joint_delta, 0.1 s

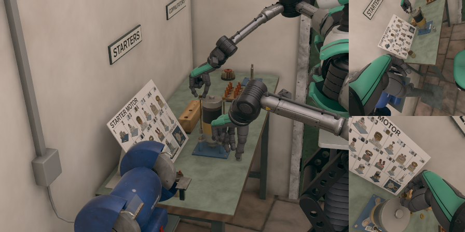R joints 111 52 -124 110 58 -54 76, 517 -195 242, 0 0 -100, 100 -5 0, 6, tips 15 31 124, 15 62 125, 6 43 74, -10 40 66, -22 39 59. L joints 101 120 -90 130 116 -72 -42, 273 370 343, 0 -1 -100, -64 77 -1, 24, tips 15 -27 124, 23 -67 125, 6 -66 125, -10 -41 66, -21 -39 60. Torso joints 393. Base. Camera 74 1404 956, 29 -85 -44, -95 -30 -5

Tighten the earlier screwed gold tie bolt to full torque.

R489550508470622641173500t500499500i500500500m500500500r500500499l501500500 L500499499499499501500501t500500500i500500500m500500500l500500500 B500500500
